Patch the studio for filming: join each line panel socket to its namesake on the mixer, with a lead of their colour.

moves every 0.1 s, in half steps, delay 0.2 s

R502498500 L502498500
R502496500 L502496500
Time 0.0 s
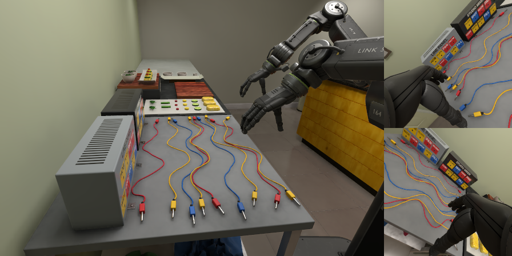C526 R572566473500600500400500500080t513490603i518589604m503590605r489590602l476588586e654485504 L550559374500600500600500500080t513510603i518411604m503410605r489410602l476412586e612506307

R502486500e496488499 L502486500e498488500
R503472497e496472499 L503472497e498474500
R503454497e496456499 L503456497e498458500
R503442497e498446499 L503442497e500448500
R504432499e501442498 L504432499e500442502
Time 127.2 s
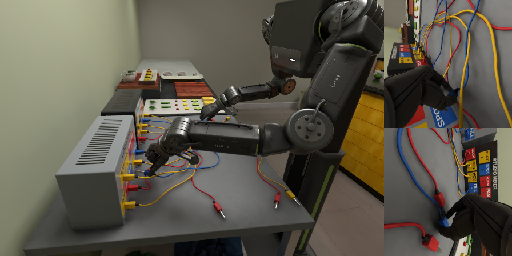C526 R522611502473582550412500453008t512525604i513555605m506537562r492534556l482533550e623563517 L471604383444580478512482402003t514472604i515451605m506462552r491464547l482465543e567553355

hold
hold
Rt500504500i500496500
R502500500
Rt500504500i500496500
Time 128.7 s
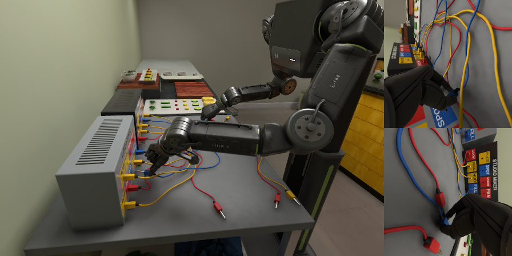C526 R522611502473582550412500453002t512529604i513550605m506537558r492534552l483534547e624563516 L471604383444580478512482402003t514472604i515451605m506462552r491464547l482465543e567553355

Rm500500497r500500498l500500498
hold
R502492500
R502482500502498500500m500501498r500501498l500501499
R498464498502490500500
R491448493502482498500
R474440481504470496500
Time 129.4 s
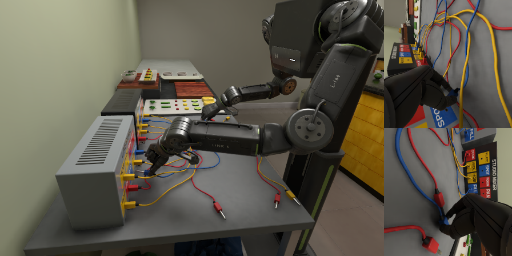C526 R522610502473582551412500453002t512528604i513550605m506537554r492534549l482534544e624563516 L471604383444580478512482402003t514472604i515451605m506462552r491464547l482465543e567553355

R455438469507462495500
R434440456509456493500
R421442449509454493500
R414444444509452493500
R412446442507452493500
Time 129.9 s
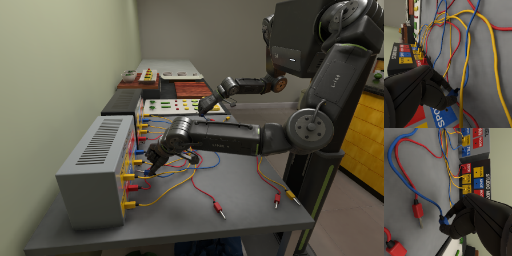C526 R516599497465581547423504436003t513528604i513550605m506538553r492535548l482534544e613563527 L471603383444580478512482402003t514472604i515451605m506462552r491464547l482465543e567552355

R412448442507452491500
R410452442507452493500
R408464441505452494500
R406476439502452498500e381482481
R404486437500452500500e390480474
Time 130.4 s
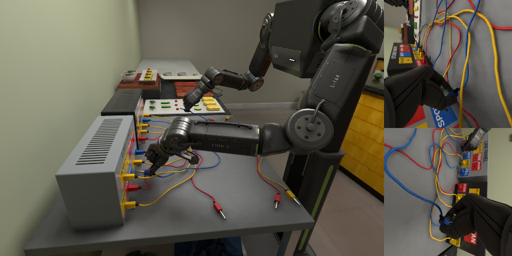C526 R497589485455580539449513415002t513528604i513550605m506538553r492535548l482534544e585563532 L471604383444580478512482402003t514472604i515451605m506462552r491464547l482465543e568553354

R404492437498452500500e395476468
R404494439498452502500e397470464
R404498441496452502500e400466459
R411502450498452502500e408464458
R422506461498456500500
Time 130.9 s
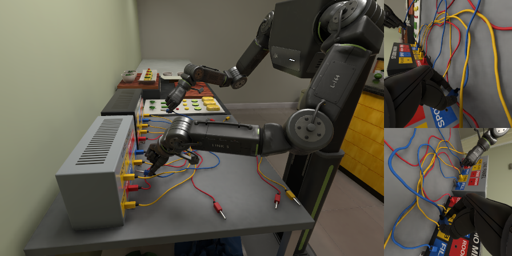C526 R477586472446581524481515403002t513528604i513550605m506538553r492535548l482534544e562558527 L471604383444580478512482402003t514472604i515451605m506462552r491464547l482465543e568553354

R444506478500466500500
R463506488500476500500
R482504496
Lt502483494i501515495
hold
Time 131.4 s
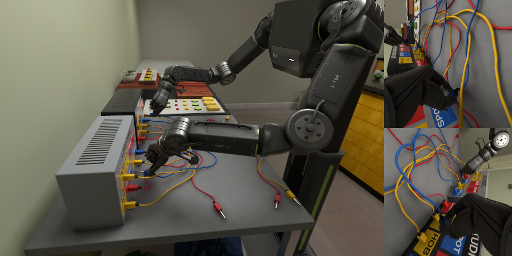C526 R462587464442581507509515402002t513528604i513550605m506538553r492535548l482534544e547552521 L471604383444580478512482402003t514472604i515451605m506462552r491464547l482465543e568552354

hold
hold
hold
R500498500 L500498500501502492500t501485494i503517493
R496498498500504498500 L496496500502504480500
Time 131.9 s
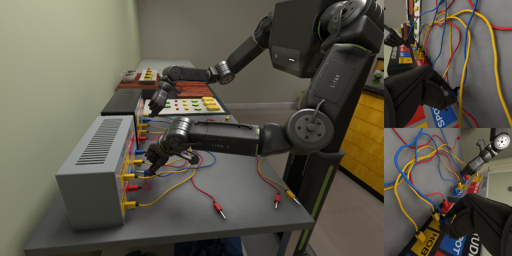C526 R460587464441581506511515402002t513528604i513550605m506538553r492535548l482534544e546551520 L471604383444580478512482402002t515471604i513449606m506462552r491464547l482465543e568552354

R492498497 L492494497504506468500
R490498497500506496500 L488494497504506460500
R490498499 L488492499504506462500
R490498499 L488492499503504472500
R490498499 L490494501
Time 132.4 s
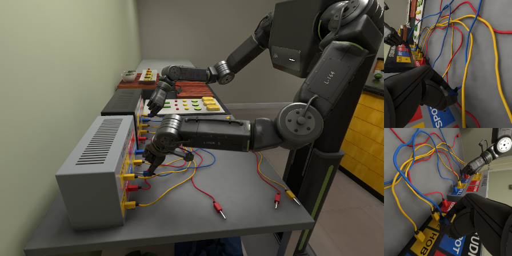C526 R459587463443582507509515402002t513528604i513550605m506538553r492535548l482534544e544551519 L470604383456588481507482402002t515471604i513450606m506462552r491464547l482465543e561549357

R492496499 L490496501
R492498499 L490498499t500484494
R494498499 L490498499
R494498499 L492498499
R498498500
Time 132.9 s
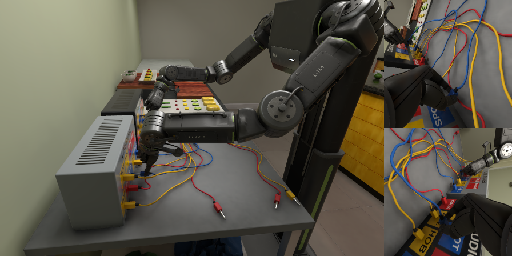C526 R457587463443582508508515401002t513528604i513550605m506538553r492535548l482534544e543550517 L468603383467593483503483402002t515471604i513450606m506462552r491464547l482465543e553544361

hold
hold
Lt499484494
hold
Rt503519493i503482493r500501499l500501499 L502498500t499481493i504519492
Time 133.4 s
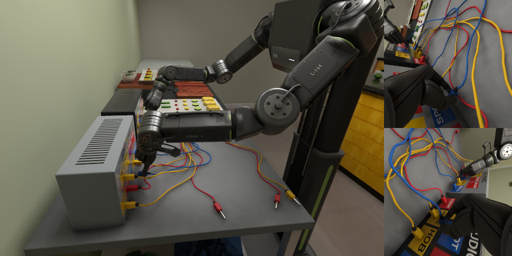C526 R456587463443582508508515401003t513528604i513550605m506538553r492535548l482534544e542550516 L466603382467593483503483402002t515471604i513450606m506462552r491464547l482465543e551543362

R498498500t503524489i504477489 L498498500t500476489i505525488
R492498499t504525489i505476489 L492498499t500475488i505525487
R488498501i505475488 L488498499t501474488i505526487
R484498500t503524489 L484498498
R478500500 L478498498
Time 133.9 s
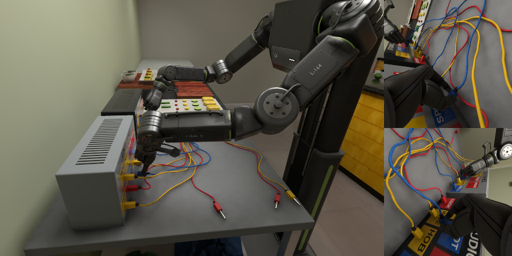C526 R455587463443582508508515401002t513529604i514550605m506538553r492535547l482535543e542549516 L466603382467593483503483402002t514471604i513450606m506462552r491464547l482465543e551543363

R474500499 L474500497
R470502499 L472500497
R470500499 L472500497498500500500
R468500498 L468500496t498475489
R464502498t499525489r499501500 L466500496t500475489
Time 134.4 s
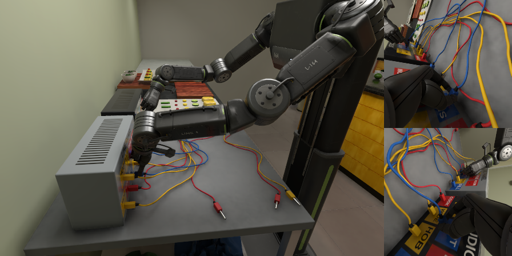C526 R453587462444582508509515401002t516529604i514549605m506538553r492536547l482535543e539548513 L463603382467593483503483401001t516470604i514450606m506462552r491464547l482465543e546539367

hold
hold
hold
hold
hold
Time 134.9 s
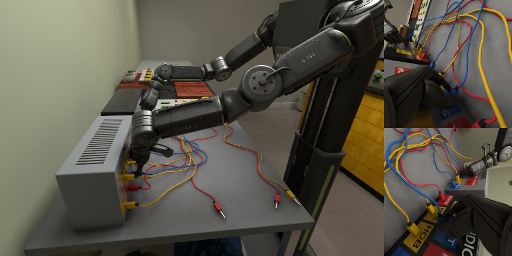C526 R452586462444582507509515402002t518529604i514549605m506538553r491536547l482535543e537546511 L461603382465592483502482402001t517470604i514450606m506462552r492464547l483465541e540534373

R478504500t497524490i504477489 L480502496t499477490
R488506501t497521491i503479490 L490500497t498479491i503523489
R496506502t496520492i503481491 L498500500t498481492i503522490
R502504502t496519493i502482492 L504500500t498482493i503521491
Rt496518494i502483493 Li503520491
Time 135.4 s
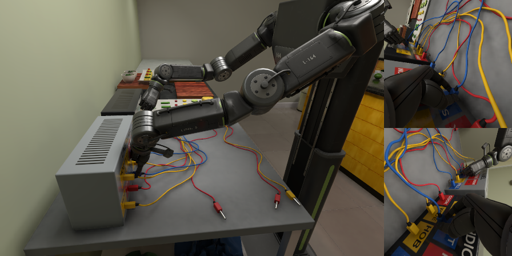C526 R452587462444582507509515402002t519529604i515549605m506538553r491536547l481535543e537546511 L461603382465592482502482402002t517470604i514450606m506462552r492464547l483465541e541535371

R498504502t497514496i499487495 Lt499487495i503515494
R500504502t499505498i494495498 Lt500495499i501505499l500500501
R502504502t500500499i496500500 L500500500t501500500i501499500l501500500
R512504503t500499500i499501500 L512502501t501501500i500499500l501500500
R528506505t500499500i499502500 L524504503t501501500i500498500
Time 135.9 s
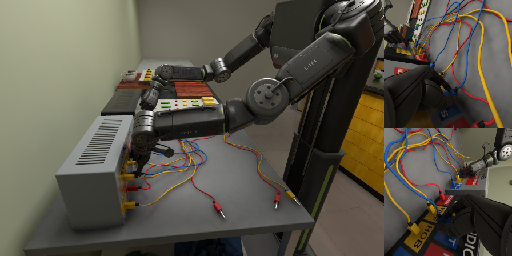C526 R452587462443582508508515401003t518528604i515550605m506538553r491536547l481535543e538547513 L462603382466592482502482402003t515472605i514449606m506462552r492464547l483465542e545539367

R540506504t501498500i500502499 L536506502t501501500i500498500
R546504505t495502500i499497499m499499510r501497508l501497507 L540504504t497499500i499504500m499502510r500502508l499502508
R536500504t496509498i500490498m499499508r501498507l501498506 L532500504i500507500
Rt497515495i501485495m500499504r500499503l501499503 L518500502l499502507
Rt500515495i502486495m500500497r500500498l500501498 Li501508499
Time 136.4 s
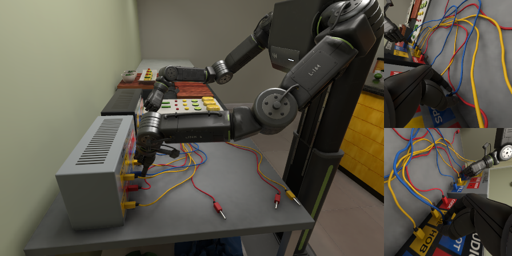C526 R457588463443582508508515401005t516526604i514551605m505537557r492534551l482533546e543550517 L467604382467593482503482402004t514473605i513449606m505464557r492465551l483466545e551543363

R498500500t499497501i499503501m500500503r500500502l500500502 L500500500i501507499
Rt499503499i500498499m500500503 L498498500i501506499
R498498500t500509497i501491497m500500501r500500501l500500501 L498498500t500498499i500502499
R490498499t501514495i503486494m500500497r500500498l500500498 L492498499t501493498i501507498m500500499
R482498498l501500498 L486498498t501490497i502508497m501500497r500500497l501500498
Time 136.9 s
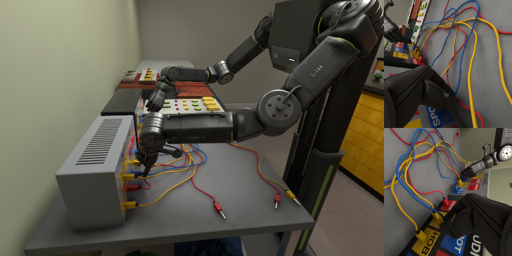C526 R459588463443582508508515401000t514530604i514547604m505536561r492534554l482533549e544551518 L467604382467593482503482402000t513473605i514457605m505464562r492466555l482468550e552544362

R476498497i502488495m500500497r500500498l501500498 L478498496t501488497i502510496
R470500497m500500497r500500498l501501498 L472498495t500487496i501511495m500500497
R466502494r500500498l500500498 L468500494t500486496i501512495m500500497r500500498l501500498
R460502496m500500497r500500498l500500498 L466500496t500486495i501514493r500500498
Rr500500498l500500498 L470500497t500485495i501516493m500500497r500500498l500500498
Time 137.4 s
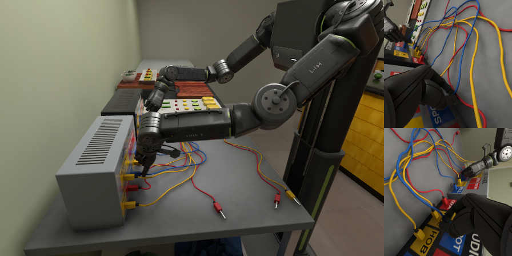C526 R457588463444582508508515401000t518532603i516546604m505536556r492534551l483534546e542549516 L466604382467593482503482402000t515470604i517459605m505464559r492466553l483468548e549542365

Ri500487494r500500498 Lt501484494i503516492r500500498l500500498
Rm500501499r500501498 Lm500500497r500500498
Lt500482494i503517492r500500498l500499498
L470500495m500499498r500499498
hold
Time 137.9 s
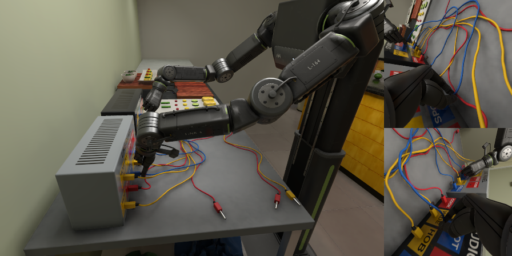C526 R455588463443582508509515402000t517532603i514546604m505537554r492534548l482534544e539548513 L466604382468593482502482402000t515469604i515460605m505464555r492466550l482467545e546540368

Lt500483493m500499499l500499499
Rm500501499r499501499l500501499 Lt501481493m500499499r500499499
R484502498t497510496i502489495m500501500r499501500l500501500 L478500496t501484494i502514493m500499500
R498502502t497503499i501497498m500500503r500500501l500500501 L498500498t500493497i500502498m500501504r500500502l501501502
R504502500t496494501i499507501m500499505r500499506l501499505 L508500499t499504500i498488501m500501507r500501504l500501505
R506502501t496491501i499510501m500499508r500499504l500499504 L510498501t500509500i498482502m500500506r500501507l500501504
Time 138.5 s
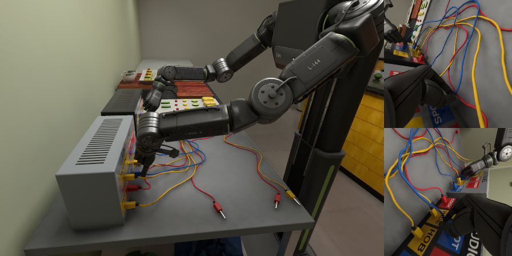C526 R455588463443582508509515402000t517532603i514546604m505538553r491535548l482535543e539548513 L466604382468593482503482402000t513469605i515461604m505462553r492465548l482466543e546540368

R506498501t496490501i498511501m500499506 L510492503t500510500i497483500m500500505
R512492503t497492501i499508501r500500502l500500501 L514484504i498487500m500501503l500500501
R520480504t498496500i499502500m500500502l500500501 L524470503502498502500t500503500i499497499m500501503r500500502l500500501
R524472505498502502500t500500501 L532456500504494502500i500501500
R528470505498506502500t500501500i500499500r500500502l500500501 L537446496509488505500t500499500l500500501
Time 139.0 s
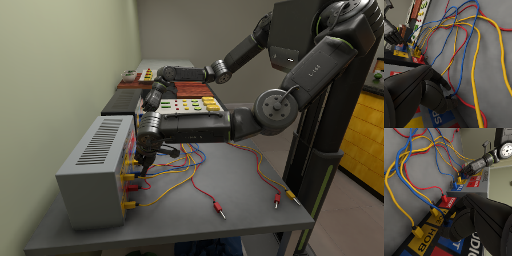C526 R455588463443582508508515401013t512521604i513557605m505537561r492534553l482533548e541549516 L466604382467593482503482402013t512478604i513442605m505464561r492466555l482467548e551544362

R533472508496510502500l500500501 L537438490515480508500l501500502
R541478515494518501500l500500501 L538434486519472510500
R548484519490524501500i500499500 L540432482523466511500
R554490524488530503500 L542434483525462513500
R556496524488532503500 L542442483525462515500
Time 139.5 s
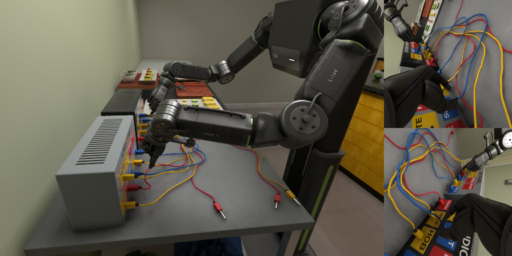C526 R461583465443582510501513401012t512522604i513557605m505537562r492534555l482533549e546551521 L474592381465592486516491402011t513477604i513444605m505464562r492466556l483467550e562547353

R556500524490534503500 L542456483521460514500
R558506525492534503500 L542472481514458516500
R558506525494534503500 L542486481510456515500
R558506525494536503500 L542496483508456515500
R558508525494536503500e573532496 L544500485508456515500
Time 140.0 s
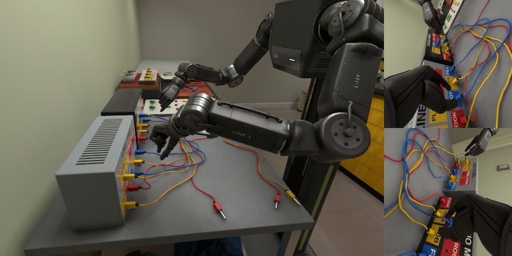C526 R473582470445582516478505403012t512522604i513556605m505537562r492534555l482533549e558557527 L482582377459590488543507410011t513477604i513444605m505464562r492466556l483467550e578551344

R558510525496536504500e576532488 L544504485506456515500
R557514527496536504500e576532484 L544506485506456517500
R558518525498536502500 L542506485506456517500
R557522527498536502500 L542506483504456515500
R557524527500536500500 L542508483503456512500
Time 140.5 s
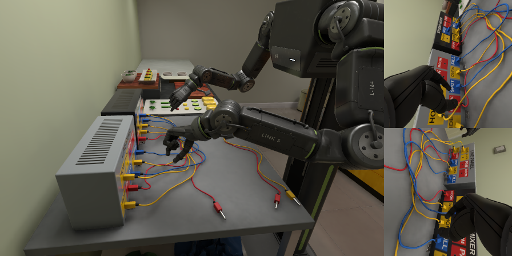C526 R485585475448581527454500411012t512522604i513556605m505537562r492534555l482533549e574563527 L490583373455587479568518428011t513477604i513444605m505464562r492466556l483467550e594556345

R557524527500536500500 L542512483501454508500
R559524527500538500500 L542518483500454502500
R559524527500538500500 L542526483496454496500
R559526527500538500500 L542530483495454491500
R557526527502536500500 L540532482493452487500
